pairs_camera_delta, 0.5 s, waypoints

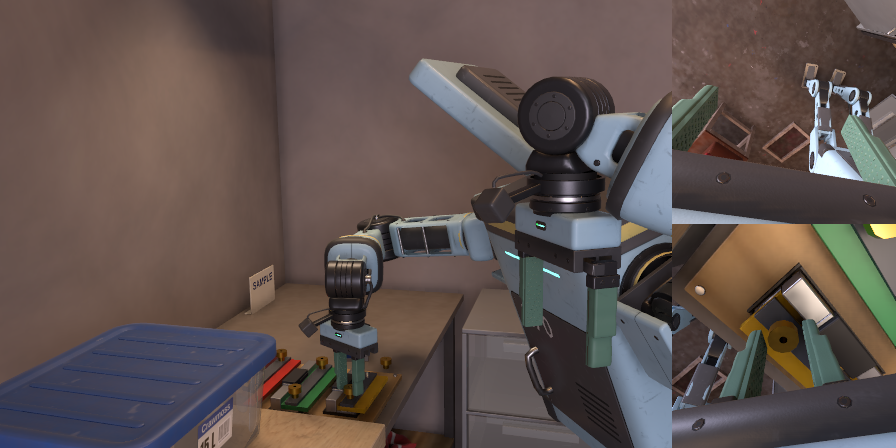R 27 306 1294, 4 98 19, -67 -12 73, 33. L 220 105 661, 4 99 17, -21 -16 96, 110. Base. Camera 589, -3 -98 -17

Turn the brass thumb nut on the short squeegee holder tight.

R: position x=+0 y=+0 z=+0 rotation rx=-2.6 ry=-63.8 rz=-12.0 | L: position x=+0 y=+0 z=+0
